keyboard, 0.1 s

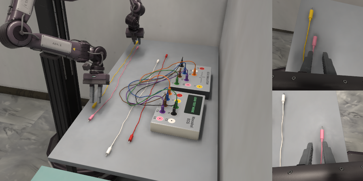R -184 680 981, -4 84 -54, -96 13 27, 22. L 5 682 1665, 14 87 48, 98 -6 -19, 22. Base. Camera 751, 0 54 84, 100 0 0

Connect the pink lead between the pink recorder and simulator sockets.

R> a4 f3 w1 j2 L> a3 f3 w5 i1 e2 j1
